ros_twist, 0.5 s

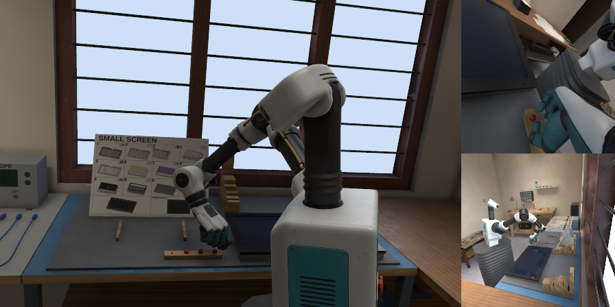R 364 -347 859, 0 0 -100, -97 26 0, 10, tips 17 29 106, 18 65 108, 6 43 74, -9 40 66, -21 39 60. Base. Camera -15 669 1433, 32 -91 -25, -93 -35 8

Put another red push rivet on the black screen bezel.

twist: {linear: {x: -0.003, y: -0.002, z: -0.017}, angular: {x: 0.00, y: 0.00, z: 0.00}}
gripper: {position: 0.011}
thumb: {thumb_x: 0.000, thumb_y: 0.000, thumb_z: 0.000}
index: {index_x: 0.000, index_y: 0.000, index_z: 0.000}
middle: {middle_x: 0.000, middle_y: 0.000, middle_z: 0.000}
ring: {ring_x: 0.000, ring_y: 0.000, ring_z: 0.000}
little: {little_x: 0.000, little_y: 0.000, little_z: 0.000}
cmd_vel: {linear: {x: 0.000, y: 0.000}, angular: {z: 0.000}}
